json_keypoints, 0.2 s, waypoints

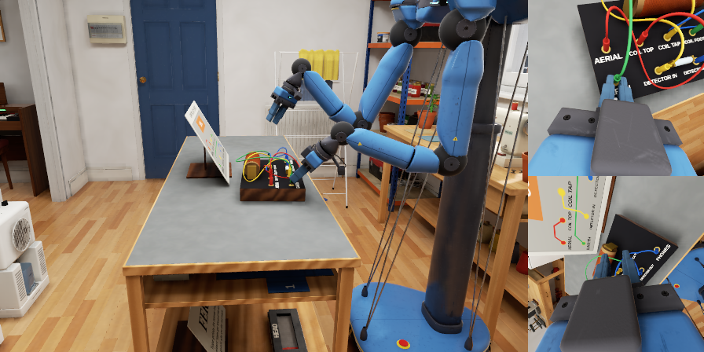R 570 -216 227, 48 0 -88, -75 -53 -41, 24. L 500 74 79, 61 -28 -74, -40 -91 1, 11. Base. Camera 622 1337 493, -1 -95 -31, -100 1 1
{"right": {"points": [512.5, -216.3, 332.8, 586.3, -204.2, 236.4, 553.3, -227.4, 218.3]}, "left": {"points": [426.7, 107.3, 168.1, 494.0, 59.7, 79.5, 506.4, 87.8, 79.1]}, "base": [0.0, 0.0, 0.000]}

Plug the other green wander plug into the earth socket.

{"right": {"points": [513.8, -216.1, 332.3, 587.4, -204.0, 235.8, 554.3, -227.3, 217.8]}, "left": {"points": [427.6, 107.2, 164.1, 496.6, 64.6, 75.0, 504.9, 83.3, 74.8]}}
